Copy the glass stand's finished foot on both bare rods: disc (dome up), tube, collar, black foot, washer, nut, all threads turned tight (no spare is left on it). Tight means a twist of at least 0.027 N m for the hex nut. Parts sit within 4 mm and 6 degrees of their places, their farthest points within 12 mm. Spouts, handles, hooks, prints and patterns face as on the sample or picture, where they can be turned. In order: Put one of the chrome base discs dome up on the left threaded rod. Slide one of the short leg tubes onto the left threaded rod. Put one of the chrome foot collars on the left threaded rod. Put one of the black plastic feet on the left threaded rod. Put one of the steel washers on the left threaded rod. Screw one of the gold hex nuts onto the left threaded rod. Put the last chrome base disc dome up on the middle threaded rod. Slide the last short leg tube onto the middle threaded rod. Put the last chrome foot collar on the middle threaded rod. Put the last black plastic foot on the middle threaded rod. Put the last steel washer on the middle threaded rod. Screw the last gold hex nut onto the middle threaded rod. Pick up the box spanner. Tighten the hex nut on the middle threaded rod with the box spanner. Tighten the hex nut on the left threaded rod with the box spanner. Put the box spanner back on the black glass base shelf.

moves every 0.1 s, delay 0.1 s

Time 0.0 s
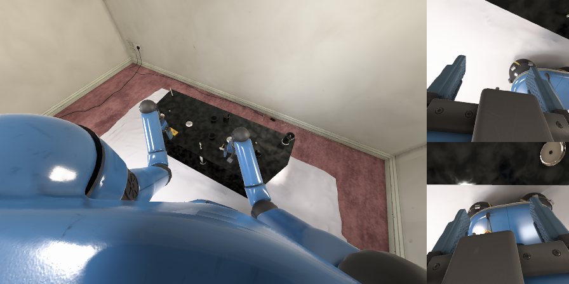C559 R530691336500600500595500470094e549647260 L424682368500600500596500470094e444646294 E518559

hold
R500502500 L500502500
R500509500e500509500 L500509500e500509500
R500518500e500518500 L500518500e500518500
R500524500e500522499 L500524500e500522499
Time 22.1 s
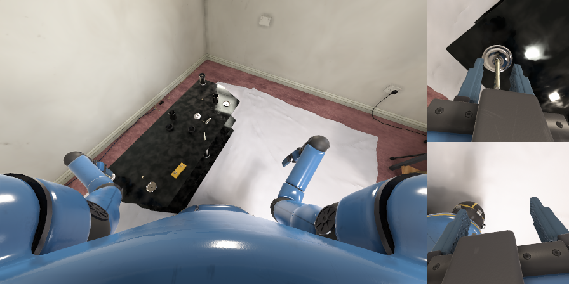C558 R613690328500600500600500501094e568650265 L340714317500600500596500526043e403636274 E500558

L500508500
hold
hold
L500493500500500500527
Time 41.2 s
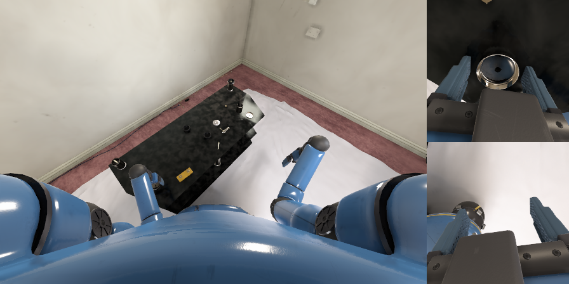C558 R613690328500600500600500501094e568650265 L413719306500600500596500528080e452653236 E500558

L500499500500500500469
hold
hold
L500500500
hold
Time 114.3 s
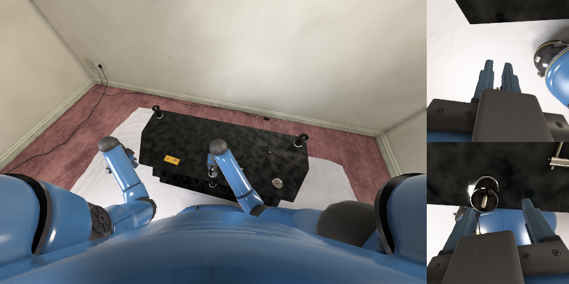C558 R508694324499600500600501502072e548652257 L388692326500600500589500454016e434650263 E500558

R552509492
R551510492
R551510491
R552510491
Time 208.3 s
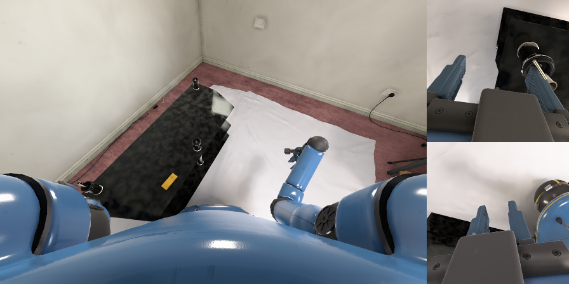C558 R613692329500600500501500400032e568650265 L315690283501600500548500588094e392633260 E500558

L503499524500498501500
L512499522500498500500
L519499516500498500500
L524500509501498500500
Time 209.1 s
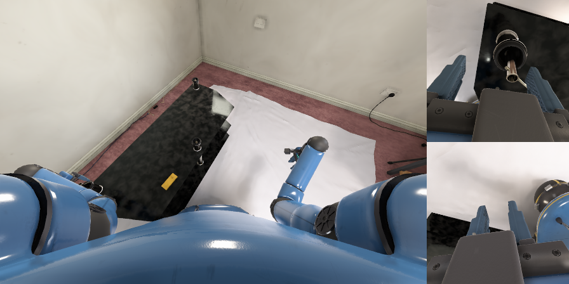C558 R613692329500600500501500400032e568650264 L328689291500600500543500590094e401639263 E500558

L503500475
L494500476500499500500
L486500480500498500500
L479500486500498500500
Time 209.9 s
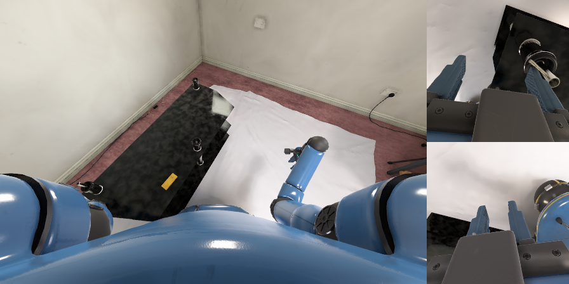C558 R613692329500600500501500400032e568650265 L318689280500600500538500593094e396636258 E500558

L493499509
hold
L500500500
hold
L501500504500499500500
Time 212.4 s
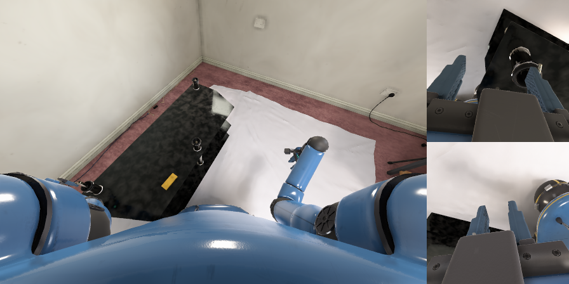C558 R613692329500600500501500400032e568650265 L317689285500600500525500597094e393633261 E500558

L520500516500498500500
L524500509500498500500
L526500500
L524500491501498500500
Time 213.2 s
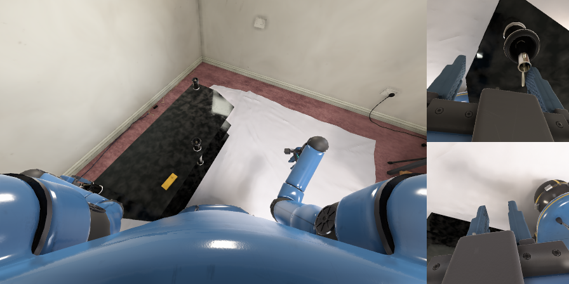C558 R613692329500600500501500400032e568650265 L333689286499600500519500598094e407643259 E500558

L486500480500498499500
L480500486499498500500
L477500495499498500500
L476499504500498500500
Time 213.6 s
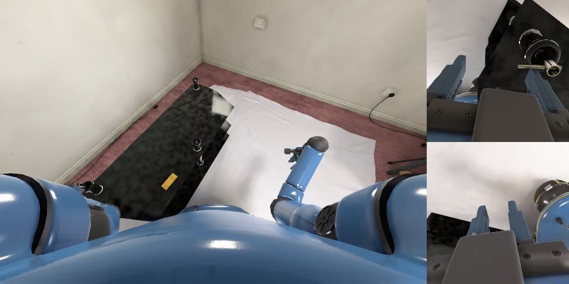C558 R613692329500600500501500400032e568650265 L328690277500600500516500599094e404641256 E500558

L479499513
L485499520500498501500
L494499524
L503499524500498500500
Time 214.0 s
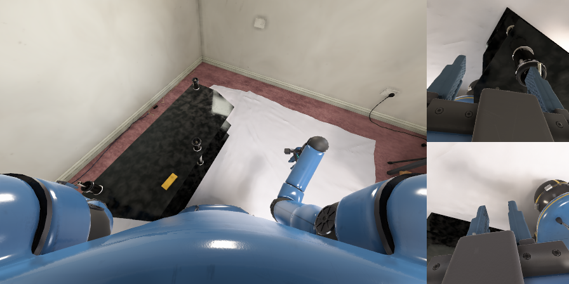C558 R613692329500600500501500400032e568650265 L319689282500600500513500599094e395635260 E500558

L512500522500498500500
L519500517500498500500
L525500509500498500500
L526500500
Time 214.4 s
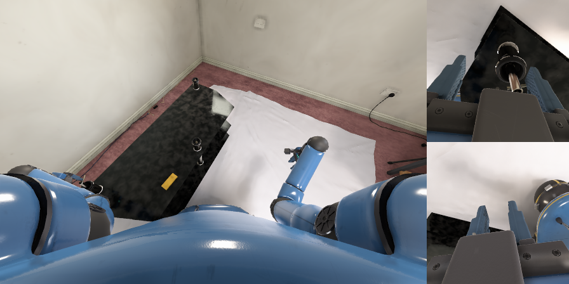C558 R613692329500600500501500400032e568650264 L323689292500600500510500599094e398636263 E500558

L524500491501498500500
L519500484
L512500477500498500500
L504500475
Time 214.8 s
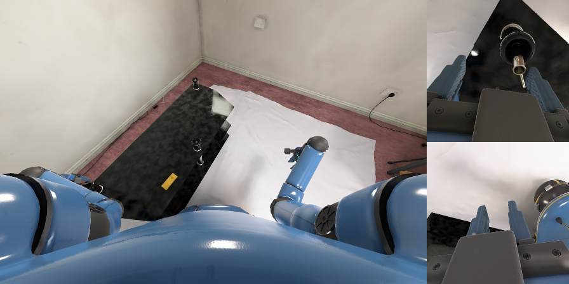C558 R613692329500600500501500400032e568650265 L333689289500600500508500600094e407643260 E500558

L494500476500498499500
L486500479
L480500486500498500500
L480499493
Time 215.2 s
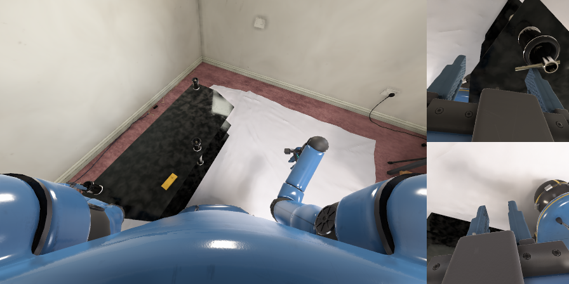C558 R613692329500600500501500400032e568650265 L332689278500600501505499600094e407643256 E500558

L489499497
hold
hold
L490500506500499500500
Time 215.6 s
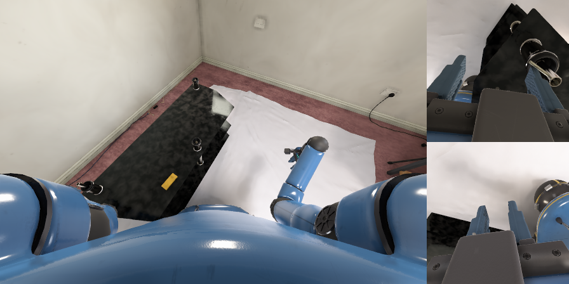C558 R613692329500600500501500400032e568650265 L327689276500600501504499600094e403641256 E500558

L481500513500498500500
L483500519500498500500
L491500523500498500500
L501499524500498500500
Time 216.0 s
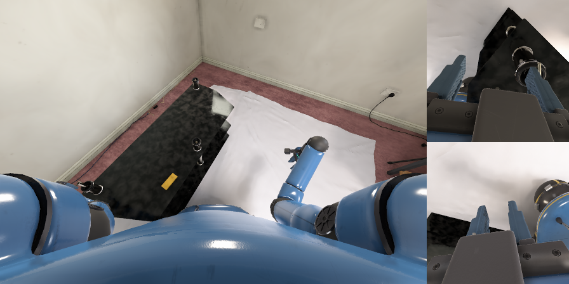C558 R613692329500600500501500400032e568650265 L320690283500600500501500600094e396636260 E500558

L509499524500498501500
L517499518
L523500512500498500500
L526500503
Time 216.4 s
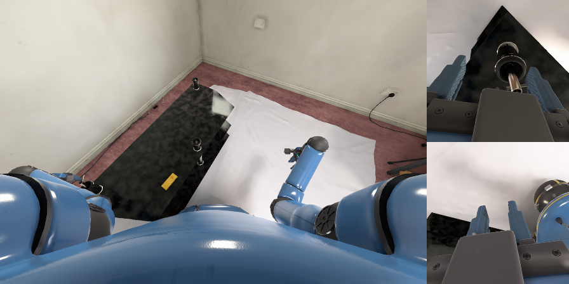C558 R613692329500600500501500400032e568650264 L324689291500600500499500600094e399637263 E500558

L525500494500498500500
L521500485
L515500479500498499500
L506500476500498499500
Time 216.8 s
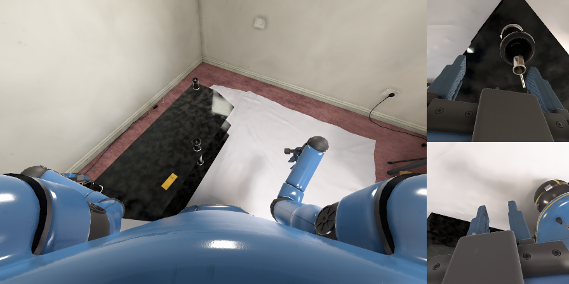C558 R613692329500600500501500400032e568650264 L335689288499600500496500600094e410644259 E500558

L497500475500498500500
L488500478
L481500484500499500500
L477499493500498500500
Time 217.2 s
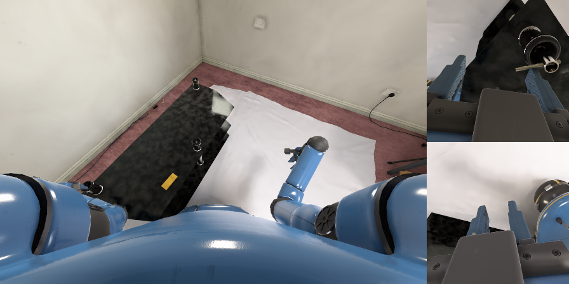C558 R613692329500600500501500400032e568650265 L334689279500600500493500600094e409644256 E500558

L476499501500498500500
L478500511500498500500
L483500518500498500500
L491499523500498500500
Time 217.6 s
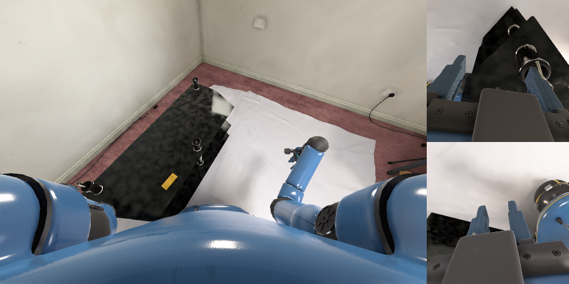C558 R613692329500600500501500400032e568650265 L324690279500600500490500600094e400639257 E500558

L500499525500498500500
L510499524500498501500
L517500519500498501500
L523500511500498500500
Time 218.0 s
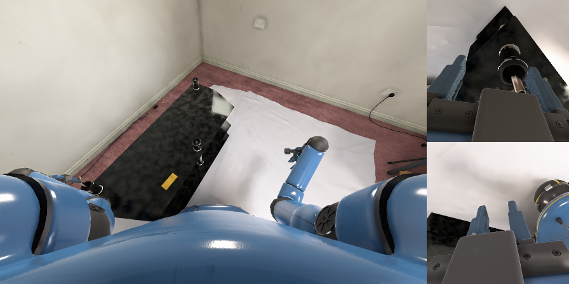C558 R613692329500600500501500400032e568650265 L323689290500600500487500599094e398637262 E500558

L526500504
L525500494500498500500
L522500486
L514500479500498500500
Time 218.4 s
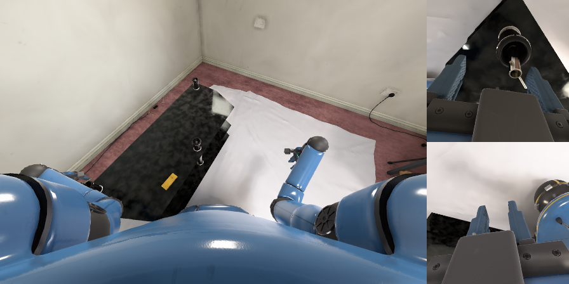C558 R613692329500600500501500400032e568650264 L334689291500600500484500599094e407642261 E500558

L506500475
L497500475500498499500
L489500478500498499500
L481500485500498500500
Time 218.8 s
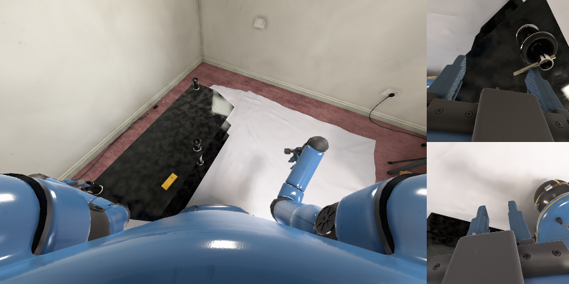C558 R613692329500600500501500400032e568650265 L337689282500600500482500598094e412645256 E500558

L477500492
L476499502500498500500
L477499510
L483499518500498500500
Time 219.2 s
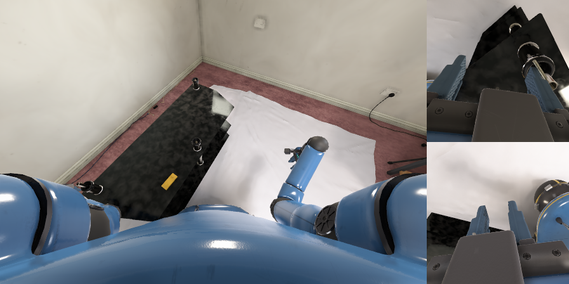C558 R613692329500600500501500400032e568650265 L328689278500600500479500598094e404641256 E500558

L491500523
L501500525500498501500
L509499525500498501500
L517499519500498500500
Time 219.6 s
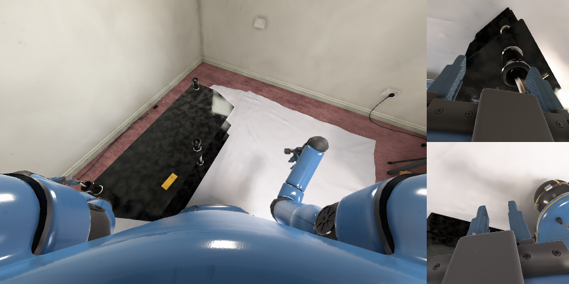C558 R613692329500600500501500400032e568650265 L324690287500600500476500597094e399637261 E500558

L521499512
L512499506
L501497503
L495493509
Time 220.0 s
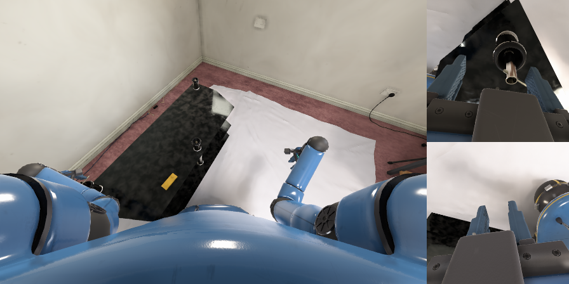C558 R613692329500600500501500400032e568650265 L330689293500600500474500597094e403640263 E500558

L493491515
L495493511
hold
hold
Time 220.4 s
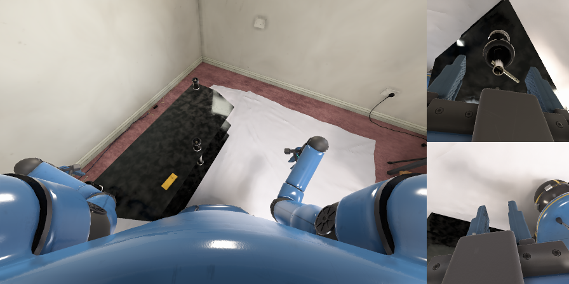C558 R613692329500600500501500400032e568650264 L328686298500600500474500597094e400637265 E500558

L500500500500500500460
L500500500500500500460
L500500500500500500460
L500500499500500500460
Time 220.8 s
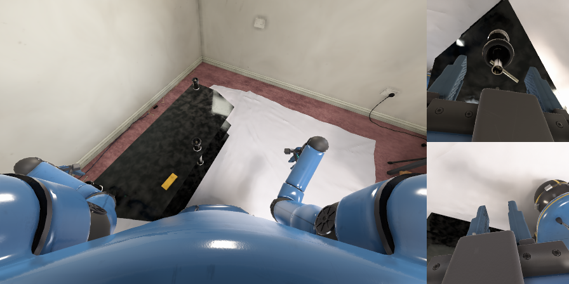C558 R613692329500600500501500400032e568650264 L328686298500600500474500597084e400637265 E500558

L500500499500500500465
hold
hold
hold
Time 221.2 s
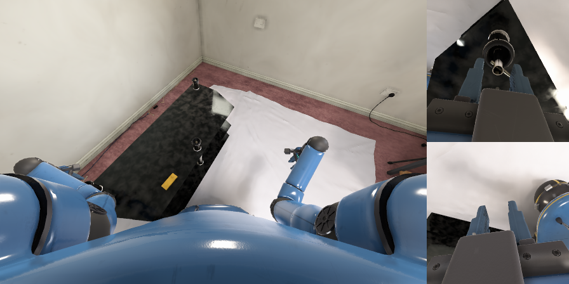C558 R613692329500600500501500400032e568650265 L328686298500600500474500597042e400637265 E500558

hold
hold
L500500500500499500500
L500501500500498500470
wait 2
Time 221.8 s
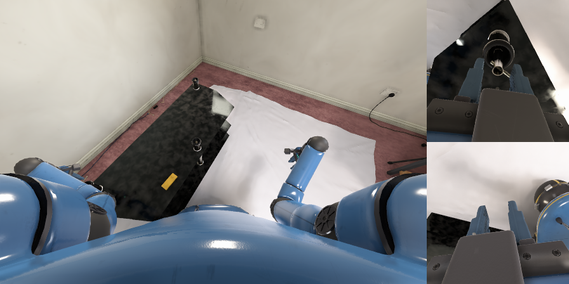C558 R613692329500600500501500400032e568650265 L328687298500600500473500596042e400637265 E500558

L500500500
hold
hold
hold
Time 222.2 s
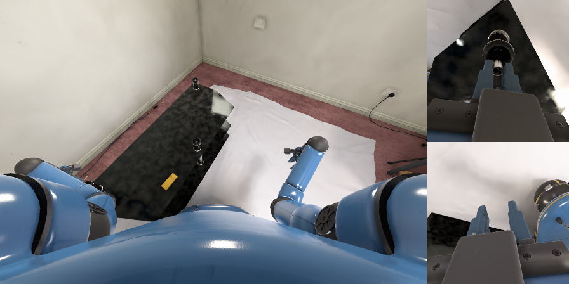C558 R613692329500600500501500400032e568650265 L328687298500600500473500596017e400637265 E500558

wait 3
L500500500500519500500
L500500500500538500500
L500500500500544500500
L500500500500545500500
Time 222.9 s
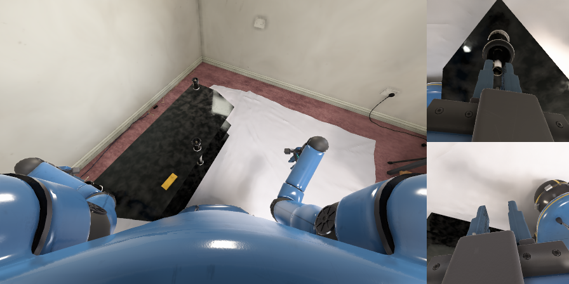C558 R613692329500600500501500400032e568650265 L328687298500600500510500600017e400637265 E500558

L500500500501545500500
L500500500501545500500
L500500500500545500500
L500500500500545500500
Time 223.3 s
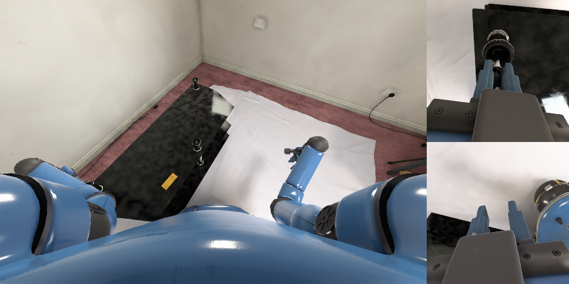C558 R613692329500600500501500400032e568650265 L328687298500600500565500576017e400637265 E500558

L500500500500545500500
L500500500500545500500
L501500500500545500500
L501500500500542500500
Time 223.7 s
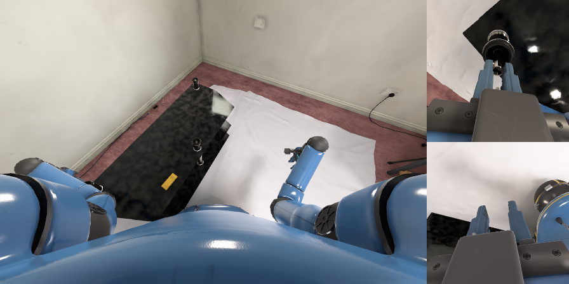C558 R613692329500600500501500400032e568650265 L328687298500600500598500518017e400637265 E500558

L500500500500527500500
hold
hold
L500500500500501500504
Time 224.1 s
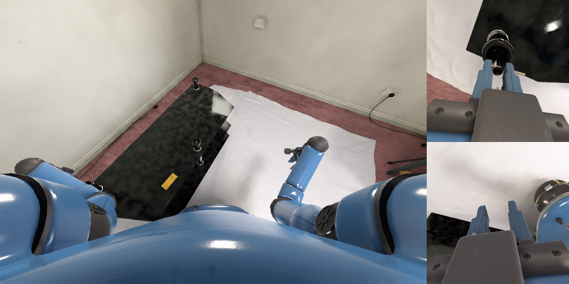C558 R613692329500600500501500400032e568650265 L328687298500600500597500478019e400637265 E500558

hold
hold
L500495500500496500490
L500490500500492500500
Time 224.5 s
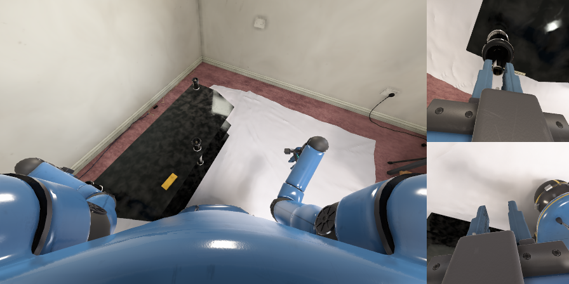C558 R613692329500600500501500400032e568650265 L328687298500600500597500477019e400637265 E500558

L500486500500494500500
L500485500
L500490500
hold
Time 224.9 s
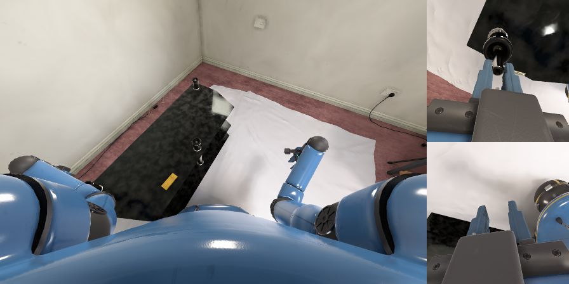C558 R613692329500600500501500400032e568650265 L328681298500600500599500485019e400637266 E500558

hold
hold
hold
R500500500500500500504 L508499502500497499500
L518500505500494498500
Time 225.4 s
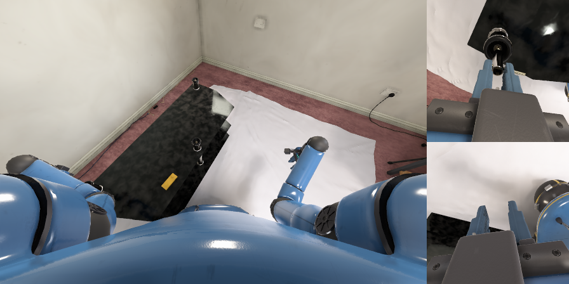C558 R613692329500600500501500400032e568650265 L328681298500600500599500486019e400637266 E500558

L529501508500491496500
L538500511500488495500
L545500513502486496500
L549501514504484499500
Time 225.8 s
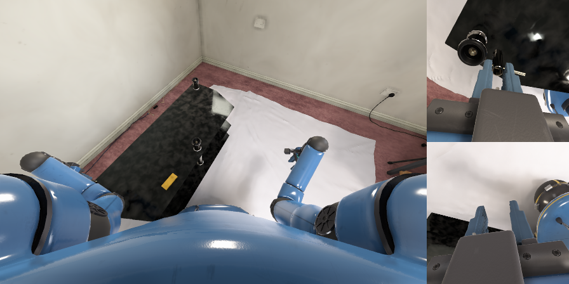C558 R613692329500600500501500400036e568650265 L342681302505600501600495501019e406641265 E500558

L550501515505483499500
L550501516505483498500
L550501516505483497500
L549501515505484495500
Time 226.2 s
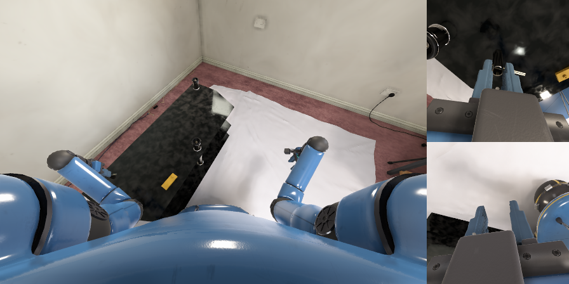C558 R613692329500600500501500400036e568650265 L368681310506599510595492530019e426649260 E500558

L540500512504487494500
L530500509502490495500
L525500508502492495500
L525500508502492495500
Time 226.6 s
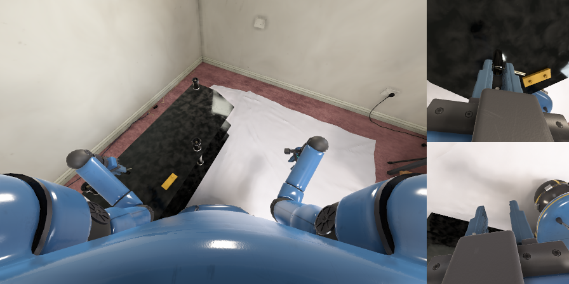C558 R613692329500600500501500400036e568650265 L383681315511598516588483545019e433651256 E500558

L525500508501492494500
L525500507501492494500
L526500507501492494500
L526500507500492494500
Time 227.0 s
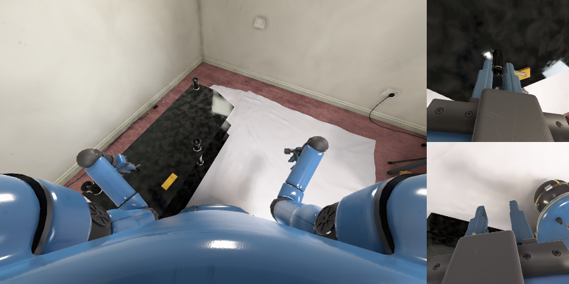C558 R613692329500600500501500400036e568650265 L393682318516597519580476554019e436652255 E500558

L526499508499492493500
L526500507499493492500
L526500507499493492500
L526500507499492493500
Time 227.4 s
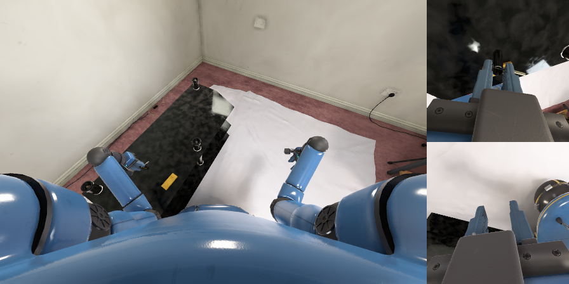C558 R613692329500600500501500400036e568650264 L405682321524595520570469564019e440652253 E500558

L526500507498493493500
L526500507497493492500
L526500506496493492500
L524499506497494493500
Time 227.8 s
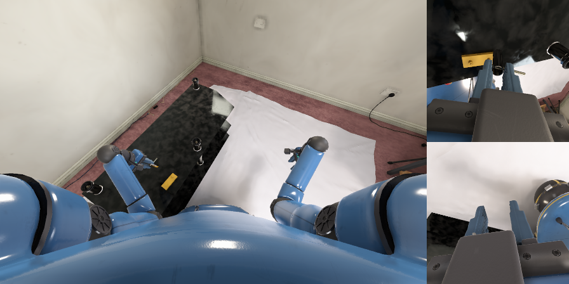C558 R613692329500600500501500400036e568650264 L418682325533592519557464574019e442653251 E500558

L514499504498497496500
hold
L500500500
hold
hold
